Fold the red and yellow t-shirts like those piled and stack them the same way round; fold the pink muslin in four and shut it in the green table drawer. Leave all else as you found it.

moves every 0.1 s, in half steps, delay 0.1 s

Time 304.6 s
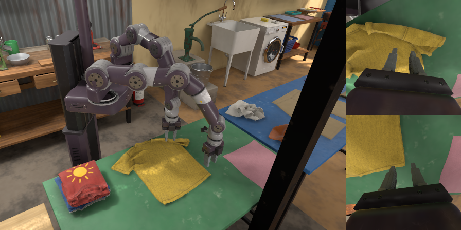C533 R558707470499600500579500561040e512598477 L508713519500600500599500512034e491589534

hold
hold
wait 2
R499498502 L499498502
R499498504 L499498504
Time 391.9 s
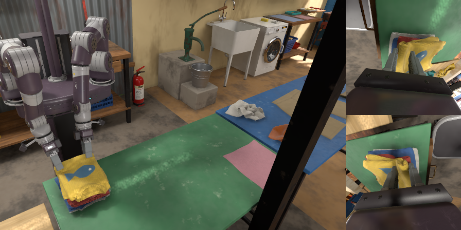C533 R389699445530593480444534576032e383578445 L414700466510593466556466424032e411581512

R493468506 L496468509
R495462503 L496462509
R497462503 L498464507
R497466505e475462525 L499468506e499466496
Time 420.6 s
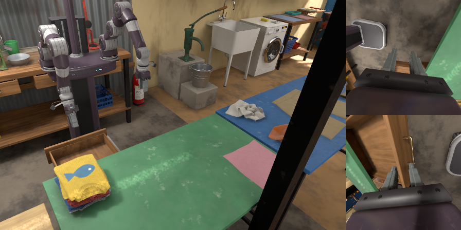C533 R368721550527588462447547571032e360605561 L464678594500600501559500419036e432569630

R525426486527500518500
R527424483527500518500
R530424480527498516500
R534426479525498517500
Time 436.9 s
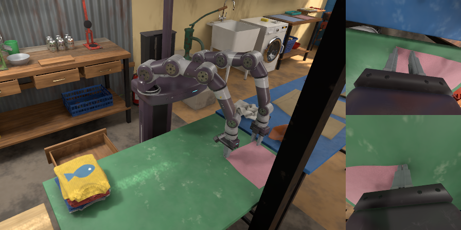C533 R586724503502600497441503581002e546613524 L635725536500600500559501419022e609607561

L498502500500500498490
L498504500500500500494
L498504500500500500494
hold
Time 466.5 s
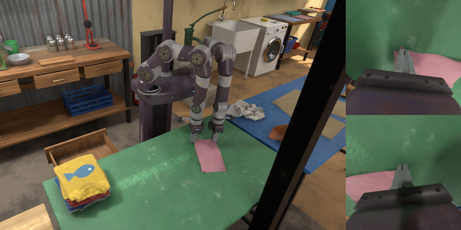C533 R542722530500600500485500599002e537596533 L573723535500600499515499401002e570597548

R498476499 L498474500
R498478499 L500478500502500500500
R500486500 L500486498
R500494500500500502500e510496498 Le499498502
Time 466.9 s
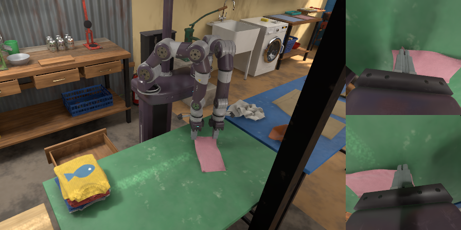C533 R542717530500600500485500599002e535591534 L573718535500600500515500401002e569592550

hold
hold
R499500502
R499500502
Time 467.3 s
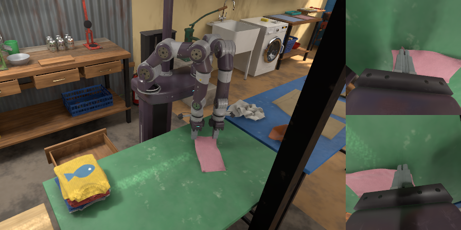C533 R542717530499600500485500599002e536590533 L573718535500600500515500401002e569592550

R498506500 L500504500
R498514500 L500512498
R498518500 L499514496
R498516500498500499500 L498514499
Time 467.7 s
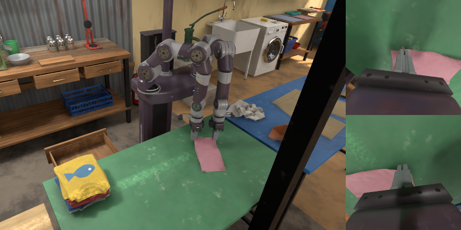C533 R542719530499600500485500599002e537592533 L573719535500600500515500401002e569593550

R496516501 L498514499
R496516501 L498512499
L498508499
hold
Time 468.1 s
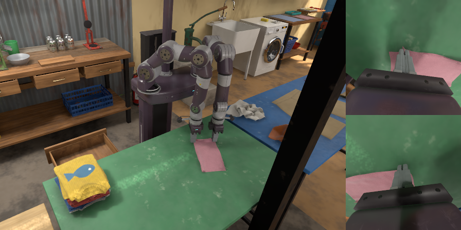C533 R542723530500600499485501599002e539596532 L573723534500600500515500401002e569596548

L500498500
hold
hold
L499498502500498500534
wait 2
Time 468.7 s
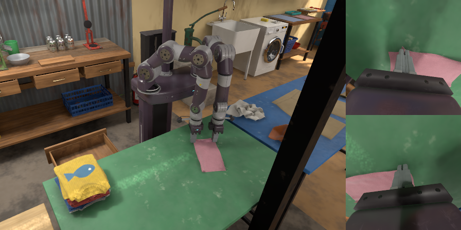C533 R542723530500600499485501599002e539596532 L573723534500600500516500401011e569596548

L500500500
L500498500
L499494502
L499490504
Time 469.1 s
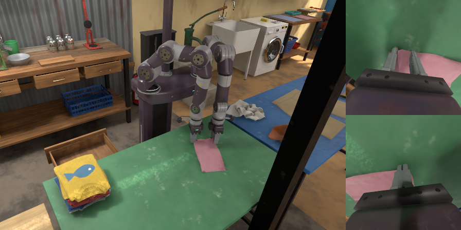C533 R542723530500600499485501599002e539596532 L573723534500600500516500401036e569597548

R499500502 L497488505
L498486507498500500500
L497482511494500501500
L499480513492500500500
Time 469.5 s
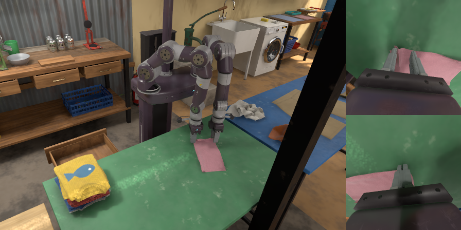C533 R542723530500600499485501599002e539596532 L573720535500600500516500401036e569594549

L498482517492500500500
L498484517492500500500
hold
L498496507
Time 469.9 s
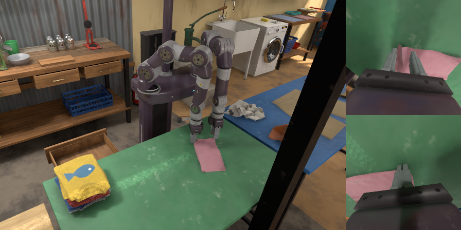C533 R542723530500600499485501599002e539596532 L573716538501600493516493402036e568591557

L499500502
hold
L498500500500500500510
R498496500501500496500e484498500 L493502504502498500500
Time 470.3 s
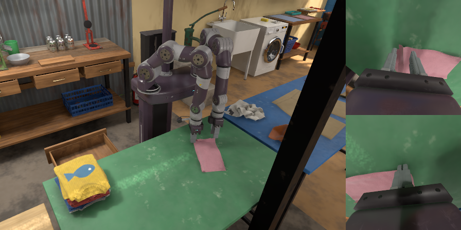C533 R542723530500600499485501599002e539596532 L573716538500600493516493402036e568591559

R498496499502500491500e477498497 L489508507
R498496499502500489500 L489514505502496500500
R500496500501500487500 L491516504504494501500
R500498502502500489500 L492516502
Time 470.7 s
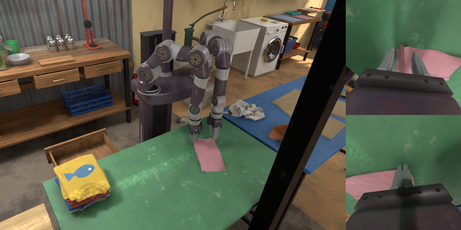C533 R542722530505600500485500599002e535596531 L571718539501600494518494402046e567593557

R499500502501500494500 L494518501
R498498500501500496500 L496518501
R498498500 L498514500
R499500502500500498500 L498506500
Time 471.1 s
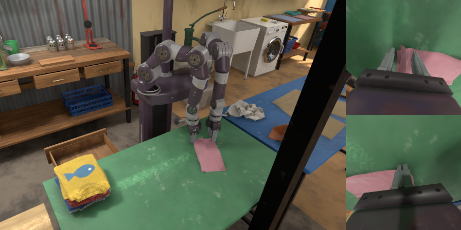C533 R542722530511599501485500599002e535596530 L570723539500600496520496402046e567596555

hold
hold
L499500502
hold
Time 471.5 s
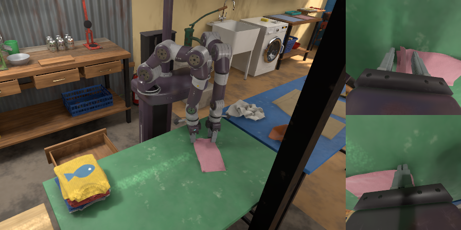C533 R542722530512599501485500599002e535596530 L570724539500600496520496402046e566597555

L500502500
L500504500
L499504502
L499502502
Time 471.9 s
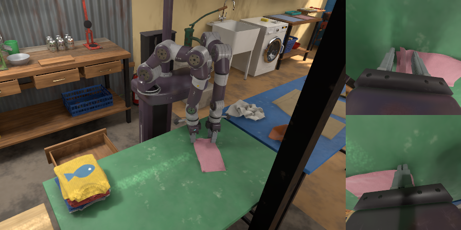C533 R542722530512599501485501599002e535596530 L570725539500600496520496402046e567598555

L498502500
L498504500
hold
hold
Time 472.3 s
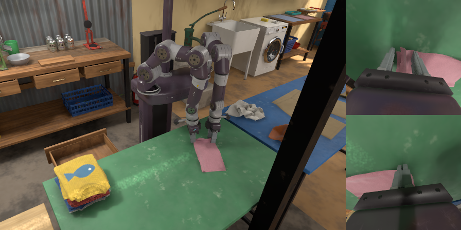C533 R542722530512599501485501599002e535596530 L570725539500600496520496402046e567599554

L499502496500500500460
L500502492500500500460
L503500485498500499466
L501502485
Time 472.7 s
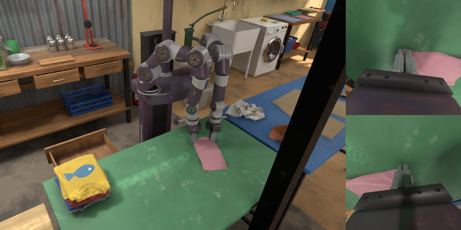C533 R542722530512599501485501599002e535596530 L570725538500600496520496402007e567599553

L501502487
hold
hold
hold
hold
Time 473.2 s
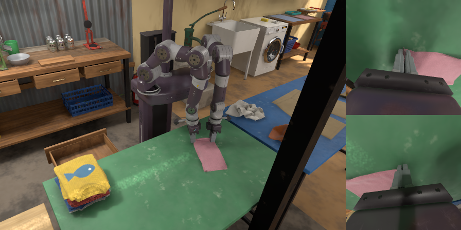C533 R542722530512599501485501599002e535596530 L570725536501600496520496402007e567599551

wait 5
R500494500 L498496500500500500500
R500488500 L498490500500500502500
R498482499502500500500 L500484498
R498478499 L500476498500500502500
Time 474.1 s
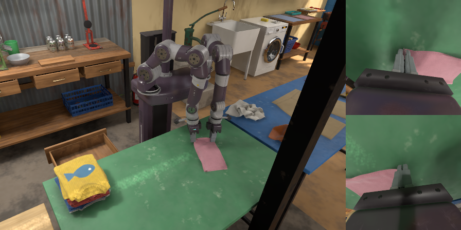C533 R542721530512599502485500599002e534595530 L570724536500600496520496402007e567598552

R499474494 L499468494500500502500
R502466489502500500500 L498462490503500503500
R502462483502498501500 L501458485
R503460477502498501500 L503456477503500503500
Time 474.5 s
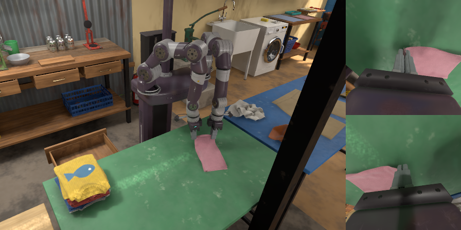C533 R542714528512599503484499599002e532589528 L570716534498600497520497402006e567593554

R505462470504498499500 L503458470503500503500
R504466464 L504462464503500503500
R505472462502500501500 L506470464503500503500
R506476464 L504474466503500503500
